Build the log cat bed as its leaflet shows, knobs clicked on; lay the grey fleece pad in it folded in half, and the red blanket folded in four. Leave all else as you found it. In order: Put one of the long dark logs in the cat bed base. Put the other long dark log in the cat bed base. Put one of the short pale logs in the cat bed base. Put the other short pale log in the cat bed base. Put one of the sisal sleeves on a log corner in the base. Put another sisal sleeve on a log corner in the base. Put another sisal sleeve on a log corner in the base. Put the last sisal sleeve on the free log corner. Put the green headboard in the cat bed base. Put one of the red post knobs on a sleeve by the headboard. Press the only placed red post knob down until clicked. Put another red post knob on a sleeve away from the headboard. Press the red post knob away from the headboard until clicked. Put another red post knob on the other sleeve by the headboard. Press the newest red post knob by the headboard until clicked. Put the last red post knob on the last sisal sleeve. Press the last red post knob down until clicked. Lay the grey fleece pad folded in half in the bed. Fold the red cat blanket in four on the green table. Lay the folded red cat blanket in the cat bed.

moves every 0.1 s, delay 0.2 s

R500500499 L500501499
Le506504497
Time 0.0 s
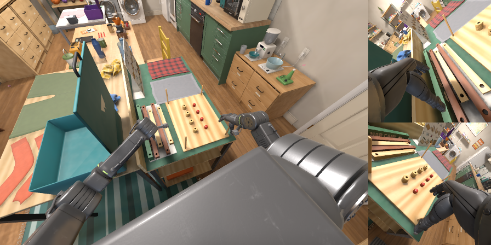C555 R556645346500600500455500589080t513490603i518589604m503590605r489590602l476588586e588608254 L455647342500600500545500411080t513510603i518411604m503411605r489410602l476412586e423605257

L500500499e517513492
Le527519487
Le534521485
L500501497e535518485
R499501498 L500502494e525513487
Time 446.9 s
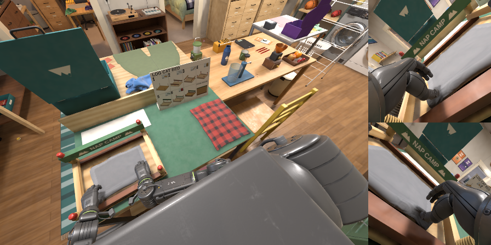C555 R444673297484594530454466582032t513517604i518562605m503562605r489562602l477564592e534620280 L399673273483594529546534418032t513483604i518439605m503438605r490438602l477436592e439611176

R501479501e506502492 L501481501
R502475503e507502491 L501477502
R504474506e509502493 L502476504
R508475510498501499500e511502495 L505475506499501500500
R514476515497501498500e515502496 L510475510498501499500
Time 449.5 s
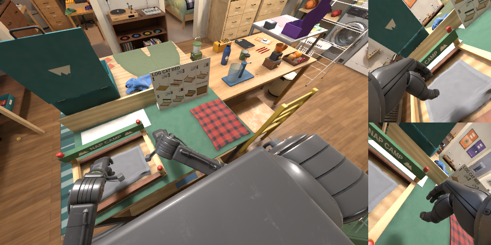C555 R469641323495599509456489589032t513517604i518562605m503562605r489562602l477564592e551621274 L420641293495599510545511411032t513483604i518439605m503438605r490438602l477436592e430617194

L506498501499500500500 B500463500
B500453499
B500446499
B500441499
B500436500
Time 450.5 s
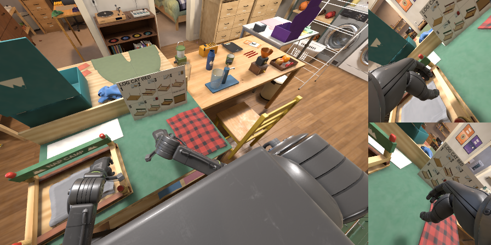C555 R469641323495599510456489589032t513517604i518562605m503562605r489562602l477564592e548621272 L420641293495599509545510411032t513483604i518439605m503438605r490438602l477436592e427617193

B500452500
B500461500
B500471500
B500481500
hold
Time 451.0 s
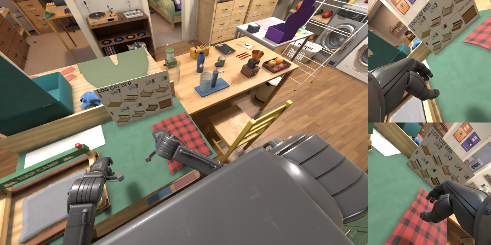C556 R469641323495599509456489589032t513517604i518562605m503562605r489562602l477564592e548621272 L419641292495599509545510411032t513483604i518439605m503438605r490438602l477436592e427617193

hold
hold
hold
hold
hold
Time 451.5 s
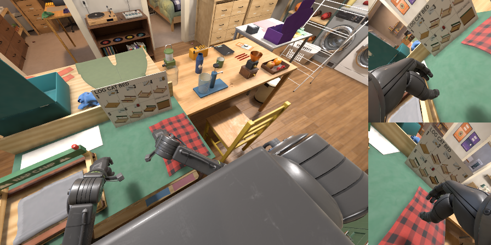C555 R469641323495599510456489589032t513517604i518562605m503562605r489562602l477564592e551621274 L420641293495599509545510411032t513483604i518439605m503438605r490438602l477436592e430617195

hold
hold
hold
R503501501t500497500i500503500m500503500r500503500l500503500 L503501502t500503500i500497500m500497500r500497500l500497500
R507503505t500492500i500508500m500508500r500509500l500509500 L507502506t500508500i500491500m500491500r500491500l500492500
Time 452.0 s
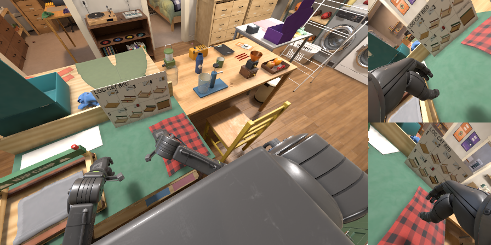C555 R469641323495599509456489589032t513517604i518562605m503562605r489562602l477564592e551621274 L420641293495599509545510411032t513483604i518439605m503438605r490438602l477436592e430617194

R513505511499500500500t500486500i500513500m500513500r500514500l500512499 L514505513499500500500t500514500i500486500m500486500r500486500l500488499
R518508516t500486500i500514500m500514500r500514500l500512498 L520507518t500514500i500486500m500486500r500486500l500488498
R524511521498500499500i500509500 L527511526499500499500
R529515526 L532513532499500499500
R535517532498500498500 L538516538498500499500r500499500l500498500
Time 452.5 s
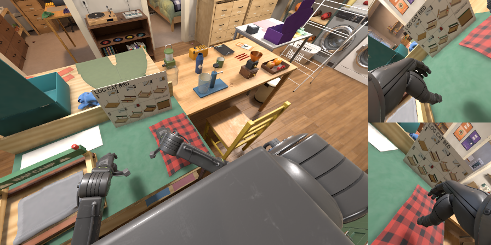C555 R473643327495600509456490589061t512503605i518576605m503576606r489577602l477577591e554620275 L425643298495600508545509411061t513497605i518424605m503424605r490423602l477423590e433619199

R539519536498500498500 L542517541498500499500
R542520538498500498500 L544518544498500499500
R542521539498499499500 L545519544498500498500
R541520538498500499500e528484519 L545519544e518497547
R539520537498500499500e524484519 L544518543498500498500e504493549
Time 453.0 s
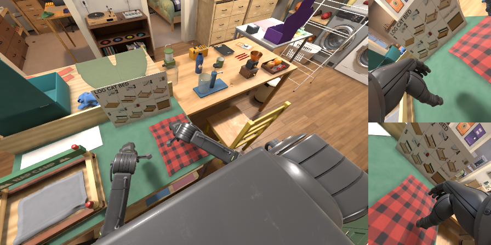C555 R489652341498600505455494589066t512500604i518578605m503579606r489579602l477579590e565617280 L441651314497600505545506411066t513500605i518422605m503421605r489421602l477421590e444622215

R535520532498500499500e518487517 L540518541e494490550
R530520527498500499500 L535519536e492488548
R523520519 L528520528499499499500e494488540
R517519514500500499500 L522520521e495489532
R512520509500500499500 L516521514e495491525
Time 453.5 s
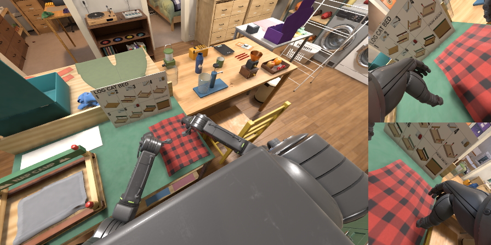C556 R504661355499600501454498589066t512500604i518578605m503579606r489579602l477579590e574611287 L459659331498600502545503411066t513500605i518422605m503421605r489421602l477421590e447619235

R509520506 L512521510500500499500e495492521
R507521504 L509523506e495492517
R506522503 L507523504e495492516
R506523502 L506524503e496492515
R505523501 L505524502e497492515
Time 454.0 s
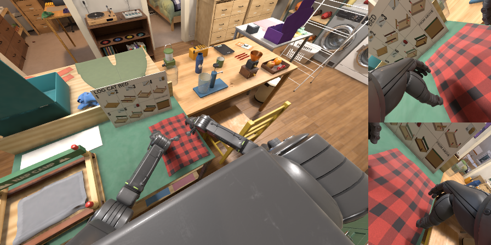C556 R509670359500600501454499589066t512500604i518578605m503579606r489579602l477579590e575610288 L466669337499600501546502411066t513500605i518422605m503421605r489421602l477421590e445615246

R505523501 L505525501e500491515
R504522501 L504524501e502491515
R504518501 L503520501e504492514
R503513500 L502515501e504493511
R502507500 L501508500
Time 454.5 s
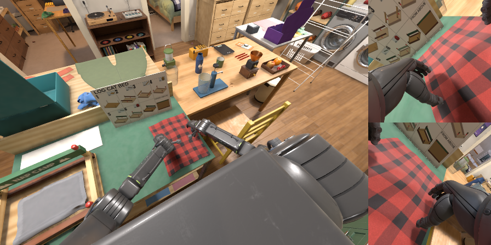C556 R512680360500600501454499589066t512500604i518578605m503579606r489579602l477579590e572611288 L468680339499600501546501411066t513500605i518422605m503421605r489421602l477421590e445612253

hold
hold
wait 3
R498499498
L499499498
hold
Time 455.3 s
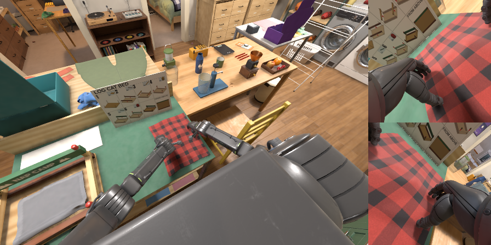C556 R512683360500600501454499589066t512500604i518578605m503579606r489579602l477579590e571612288 L469683339499600501546501411066t513500605i518422605m503421605r489421602l477421590e446610255

hold
hold
hold
R499500499 L499501499
R499501499 L499502499
R499502499 L500502499
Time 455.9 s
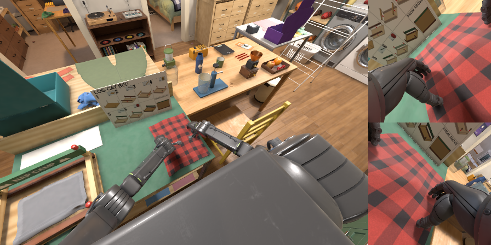C556 R512683360500600501454499589066t512500604i518578605m503579606r489579602l477579590e571612288 L469683339499600501546501411066t513500605i518422605m503421605r489421602l477421590e446610255

R500502499 L500502499
R500502499 L500502499
R500503498 L499502499
hold
hold
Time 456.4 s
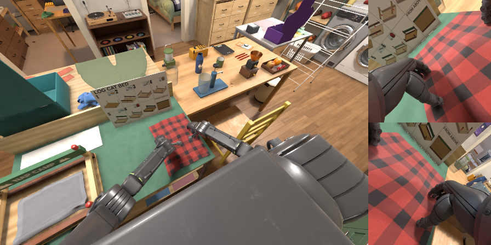C556 R512684360500600501454499589066t512500604i518578605m503579606r489579602l477579590e570612288 L469684339499600501546501411066t513500605i518422605m503421605r489421602l477421590e447610256

hold
Rm500499500
R499500499 L500501498
R500501499
R500501499 L500502498
R500501499 L499502499
Rm500498500 L499502499
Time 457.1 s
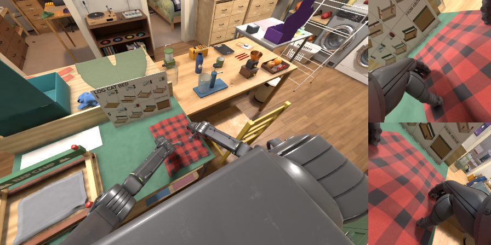C555 R512685360500600501454499589066t512500604i518578605m503579605r489579602l477579590e570612288 L469685339499600501546502411066t513500605i518422605m503421605r489421602l477421590e447610256

R499502499 Lm500501500
hold
Rr501500500
hold
Rm501498500
hold
R500501498t501501500
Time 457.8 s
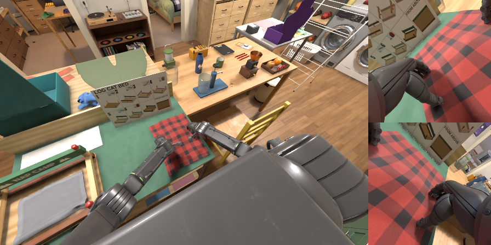C555 R512685361500600502455499589066t512500604i518578605m504579605r490579602l477579590e569613288 L468685339499600501546502411066t513500604i518422605m503421605r489421602l477421590e447610257

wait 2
Rt500506500i500495500m500494500r500495500l500490502 Lt500495500i500506500m500506500r500505500l500505501
L500502499
R500502499i500495500r500495500 Li500506500r500505500l500505501
R500502499t500506500i500495500m500495500r500495500l500495500 Lt500494500i500506500r500505500l500502500
Rt500506500i500494500r500495500l500496500 Li500506500r500505500l499500499
Rt500507500m500495500r500495500l500496500 Lt500493500i500505500m500501500r500505500l499499499
Rt501507500i500494500r500495500l500495500 Lt500493500i500505500r500505500l499498498
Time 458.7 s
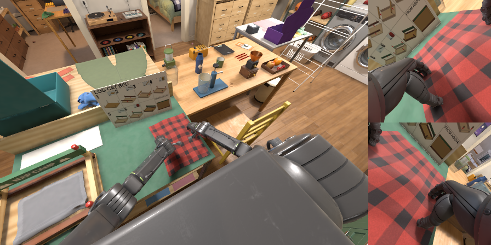C555 R512685361500600501454499589060t512502604i518574605m504575605r490576602l477569592e569613289 L469685340499600502546502411062t512500604i518428605m503422605r489425602l478430593e448610257

Rt501507500i500495500m500495500r500494500 Lt500493500i500505500r500505500
Rt500507500i500495500l500495500 Lt500493500i500505500r500505500l500496499
R500502498t500507500i500495500m500495500r500495500l500495500 Lt500493500i500505500r500505500l500494499
Rt500508501i500495500r500495500l500495500 L499502498t500493501i500505500r500505500
Ri500495500m500495500r500495500l500495500 Lt500493501i500505500
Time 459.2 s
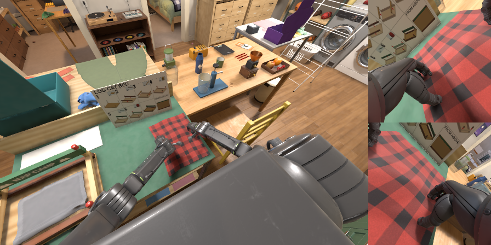C555 R512685361500600501454499589054t512504604i518569605m504573605r490572602l476562592e569613289 L469685340499600502546502411056t512496604i518434605m503422605r489430602l477429592e448610257

Rt501502500i500495500r500495500l500494500 Li500505500r500505500
Rt501501500i500495500m500495500r500495500l501494500 Lt500495500i500505500
Ri500495500m500495500r500495500l501494500 Lt501500500i500506500r500505500
R501503498i500494500m500495500r500495500l500494500 Li500506500
Rm500495500r500495500l500494500 Li500507500r500505500
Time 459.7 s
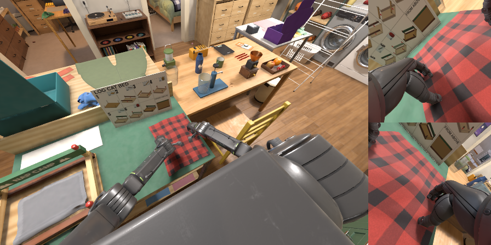C555 R511685361500600501454499589050t512505604i518566606m504570605r490568602l476553592e569613289 L469685340499600502546502411051t512494605i518438606m503422605r489431602l477425591e448610257

Ri500494499m500494499r500495500l500494500 L500501497t501500500i500508499r500505500
R501502497i500493499r500495500l500494500 Lt500498500i500505499m500501501r500507500l500501500
Ri500498499r500494500l500494500 L500502497t501484499i499511497m500505500l500502501
Ri500499500m500495500 Lt502470495i499517494m500509500l500502501
R501503497m500495500r500497499 Lt503461490i499520492m500513499r500506499l500502501
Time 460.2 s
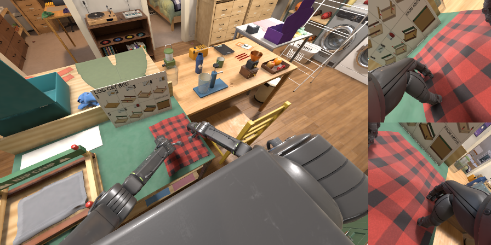C555 R512685361499600502454498589049t512504604i518564606m504567605r490565603l476544592e569613288 L469685339499600502546502411051t512496605i518442606m503423605r489433603l477425591e448610256

Rr500499499 Lt503466489i500516494m500515499r500509499l500501500
Rt501503500m500499499l500502500 Lt502480492i500512497m500515498r500512500
R501502497t501518499i500492499m500495499r500498499l499516500 Li499514496m500515498r500505499l500499500
R500499499500500500500t502532495i500485497m500491498r500496499l500520500 L500499499500500500500t500513505i500493503m500499500r500502500l500497499
Rt504541489i499479494m500488497r500495499 Lt501508505i502498502r500502499l500500499
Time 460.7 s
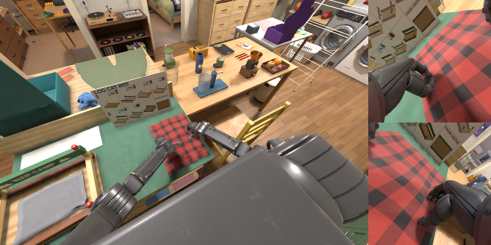C556 R512685361500600502454498589048t512504604i518563606m504566606r490565602l477540592e569613288 L469685340499600502545502411006t513464599i517458602m503432605r489441603l477429593e448610256

Rt504536487i499480493m500484496l501503499 Lt501505504i501500502r500501500l500501499
Rt502520491i499486495m500485497r500496500l501494499 Ll499500499
Rt501510496i500488497m500490499l501492500 Lt500497500i501505499l499498498
Rt502510496i500486496m500493499l500493500 Lt500496500i500505498
Rt502512494i500484494m500494499r500496499l500493500 Lt500495500l500494498
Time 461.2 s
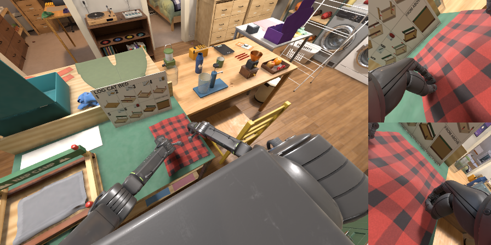C555 R511685361500600502454498589000t514541597i517547602m504550602r490562601l476555592e569613288 L468685340499600502545502411013t513471605i517457606m503433604r489441602l478432593e447610256

Rt499488507i501504502m500503503r500498500l500497500
Rt499491507i501500502m500501504r500496501l500495500 Lt500494500
Rt499493505m500500503l500495500 Lt500493500
Rt500501502i500497501m500497501r500495500l500495500 Lt500491499
Rt500504500i500495499m500495500r500494499l501495500 L499500499t501486496m500502500r500502499l500502500
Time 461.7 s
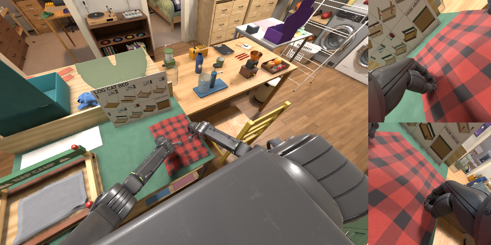C555 R511685361499600502454498589000t513534603i518546605m504546604r490559602l477546592e569613289 L468685340499600502545502411011t512469606i517460604m503432605r489440603l477425591e447610257

R500498498t500505500i500494499m500495500r500494499 L499498498t503472488i499511495m500508499r500503499l500502501
R501496498t500506500m500494500r500495500 L499496498t505462479i498518491m501511498r501505499l500503501e494500500
R502493498t500507500i500496499r500495500 L500494498t507463478i498522489m501511498e492499501
R502493497501501500500t502516494i498492497m500495497r500492500 L500494498t509470482i499521489m500507499r500504499l500501500e492498502
Rt504532485i497484492m501490494r500487500 L501496497500500499500t508481488i498516491m500505499r500503499e495498501
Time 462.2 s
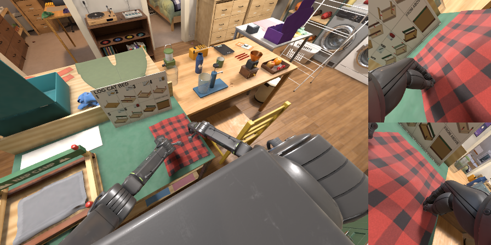C556 R512684361500600501454498589000t512534606i518542606m503541606r490552602l477540592e570612288 L468684339499600502545502411000t508455602i516459605m503438604r489443602l477427592e447610256

R500497498t506540477i496478488m502488493r500490500 Lt509481488i497515491m500507499
Lt510481487m500507498r500502500
Rm502488493 Lt509485487i498511493
Rt501493502i499501501m501503500r500503500l500504500 Ll500501500
Rt501492502 Lt508489491i499508496m501506499r500501500
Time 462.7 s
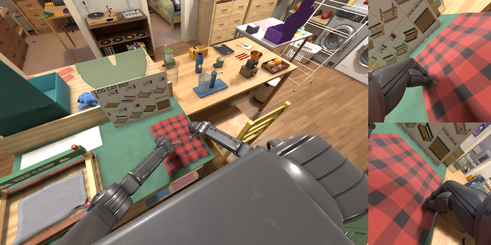C555 R512683360500600502455498589000t511544603i519541605m503539606r490539602l477539592e571612287 L469683339499600502545502411000t507445598i517466602m503440604r490448601l477428592e444610256

Rt501492502m500503500r500503500 Lt507496496i500503499m501504499l500499500
Rt500483503i500509502m499512503r499511503l498508502 Lt505509504i502491504m500498501r500492503l500496499
Rt499463503i502527502m498527504r499531504l496526501 Lt500539510i503466506m500483502r500479504l500490497
Rt499448500i502541499m499546501r499541501l498536497 Lt503561506i501453503m500476501r500472502l500488496
Rt500459497i500536496m501534499r501532498l501534493 Lt502557502i503454499m500475500r500471499l500489495
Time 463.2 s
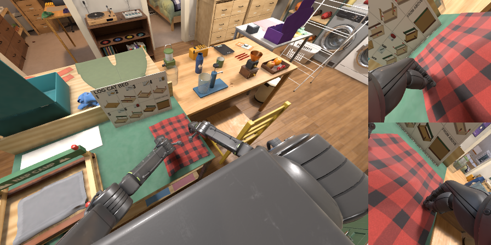C556 R512683360500600502455498589000t512542603i519545606m503541605r489544603l477545592e571612287 L469683339499600502545502411000t507447596i516465603m503440605r490448602l477427592e444610256

Ri498521496m502520498 Lt503535496i500471495r500482498l500493496
Rm501510498r501510497l502510495 Lt503514497r500489498
Rt501498499
Rt501500500i499500500 Lt501501500m500499499
Rm500501499
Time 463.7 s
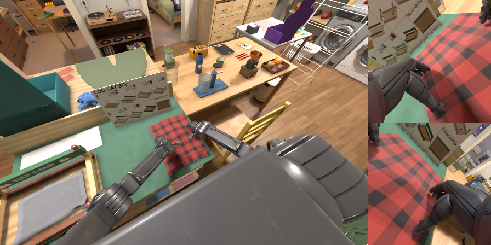C556 R512683360500600502455498589080t512489603i519589604m503586607r489586603l476586587e571612287 L469683339499600502545502411080t511510602i519415605m503411606r490412603l477415587e444610256

Lt501499501i499496499
hold
hold
hold
hold
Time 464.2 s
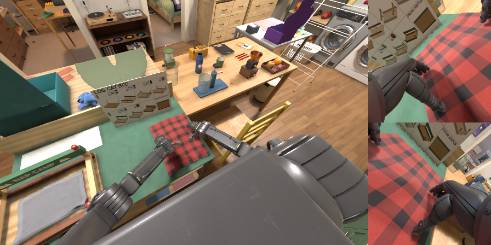C556 R512683360500600502455498589080t513489603i518589604m503590605r489590602l476587586e571612287 L469683339499600502545502411080t513510603i517411604m503410605r490410602l477414587e444610256

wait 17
R500501499 L500501499
R500504499 L500504499
R499507499 L500507499
R499508499 L499508499
R499508499 L500507499
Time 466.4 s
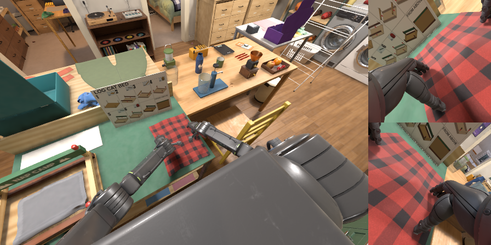C556 R512684360500600502455498589080t513489603i518589604m503590605r489590602l476587586e570612287 L469684339499600502545502411080t513510603i517411604m503410605r490410602l477413586e445609257

R500507499 L500506499
Rm501500500 Lm501500501
L499504499t500501500
R500504499 L499503499
Rt501501501m501500501
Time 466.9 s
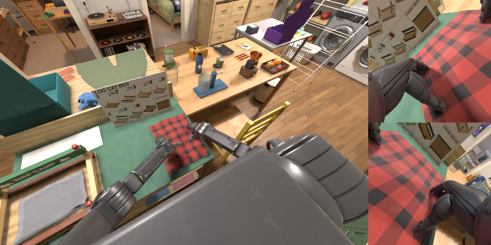C555 R512686362499600503455497589080t512489603i518589604m503590605r489590602l476587586e569613289 L469686340499600502545502411080t513510603i517410604m503410605r489409602l477413586e447609259

hold
Rt501502501 Lm502500501
Lt499501499
Rm502500500 Lt499502499r500501500
hold
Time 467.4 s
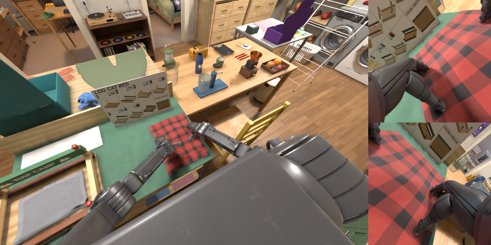C555 R512686362499600503455497589080t512489603i518589604m503589605r489590602l476587586e569613289 L469686340499600502546502411080t513510603i517410604m503410605r489410602l477413586e447609259

Lt499501499
Lt499500499
Rr500501500 Lt500499500
Rm502500501 L499503499t500498500
Rt501502501 Lt500496501
Rt501503501i500499501m501499501r500500499l500499501 Lt500492503i500504501m502501500r500502500l500501501
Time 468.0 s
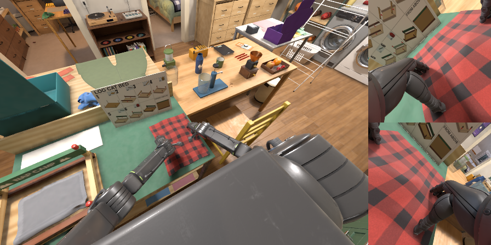C555 R512686362499600503455497589080t513489603i518589604m503590605r490590602l476587586e568613289 L469686340499600503546503411080t513511602i517410604m503410605r490410602l477413586e447609258

Rt500505502i500495501m501495500r500496500l500498501 Lt500494503i500505501m501505500r500506500l500503501
R500504499499499500500m500495500r500495500 Lt500496502l500502501
Lt499494502m500501501r500506500l500502501
Rt500513504i500497501m500497501r500494500l500498501 Lt499488502i500504501m500502501r500505501l500502501
R501504497t501529505i500490502m500494501 L500504498t500482503i500507502m501503501
Rt501543502i500482502m501489501 Lt500471502i500513503m501507501
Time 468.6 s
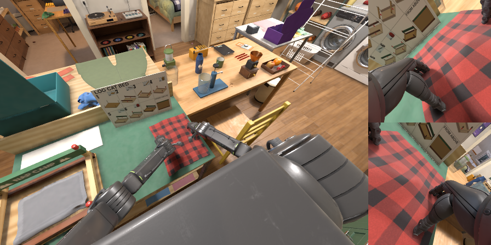C555 R512686362499600503455497589080t513488603i517584606m503587605r489587602l476585587e569613289 L469686340499600502545502411080t513510604i517415605m503411605r489414601l477416588e447609258

Rt501543501i500481502l500499501 L499503499t501467501i500515502m501509501
Rt502538499i500483501m500490500r500497501l500498501 Lt501473501i500510501m501508501
R500505501t502525499i500491500m500494500r500497500l500497501 Lt501480501i500506501r500503500
Rt501514499i500498499m500497500r500497500 Lt501488500i500501500m500503501r500503500l500501501
Rt501508499i500501499m500501500r500496500l500499501 Lt500493500i500499499m500502500r500503500
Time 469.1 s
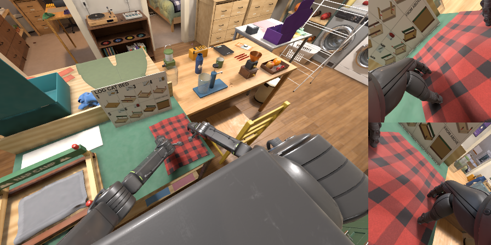C555 R512685362499600502455498589056t512507607i517572608m504579606r490582602l476581589e569613290 L469685340499600502545502411065t512497606i517425607m504414605r490416602l477418588e446609259

Rt501503499i500502499m500503500r500496500 Lt500497500i500497499m500501500
Rt501501499i500503499r500496500l500499500 Lt500498500i500496499r500502500l500502501
Rt501500499i500504499r500496500l500498501 Lt500498500r500503500
Rm500502499r500495500l500497501 Lt500499500
Ri500503500m500501500r500494500l500496501
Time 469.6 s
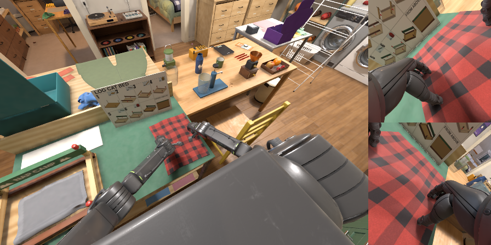C555 R512685361499600502455498589057t512504605i518571606m504576606r490578602l477577591e569613290 L469685340500600502545502411067t512499605i517424606m503415605r490419602l477419590e446609259

Ri500503499l500498500 Lt501494500i500499500m500501500l500501500
Rt500501500i500504499r500499501l500501500 Lt501482500i500506501m500504501
Rt500498500i500506499m500503500r500503501l500505499 Lt502469497i500513500m500508500r500502500
Rt500497500i500507500r500505500 Lt502467496i500514499m500509500
Rt501496500i500506500m500504500r500506500l500504499 Lt502471496i500512499r500503500l500501501
Ri500505500m499504500r500506500 Lt502479495i500511498m500511500r500507500l500506502
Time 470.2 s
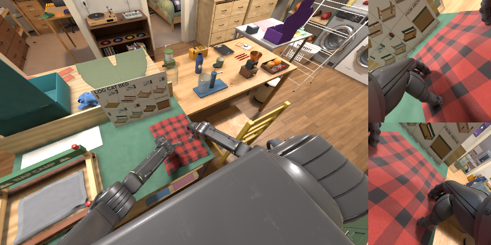C555 R512685361499600502454498589059t512503605i518574605m504576605r490574602l477577591e569613289 L469685340499600502545502411063t512496605i517425607m503416605r490420602l477421590e446609259

Rt501495500m499505500r500506500 Lt501488497i500510498m500514499r500513500l500511502
Lt500494499i500507499m500512500r500515500l500513501
Rt501495499m499505500r499506499 Lt499504501i500502500m500511500r500513500l500510500
Rt501495499m499506500r499507499 Lt499506502r500510500
L500504496t499507502i500499500r500501500l500503500
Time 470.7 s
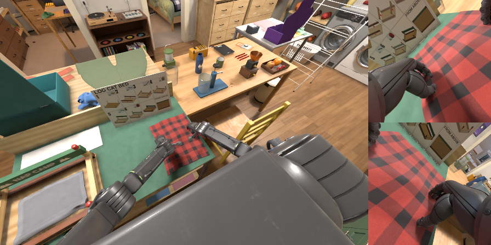C555 R512685361499600502455498589064t512502605i518579606m503576605r490577602l476580590e569613289 L469685340499600502545503411026t514471602i517439605m504424605r490429602l477432592e447609258

Rt501494499m500507500r499507499 Lt499506501r500501500
Lt499506501
Rt502493499m500508500 Lr500501500
Lt500506501i500499501
Rm499509500r500501500 Lm499507500
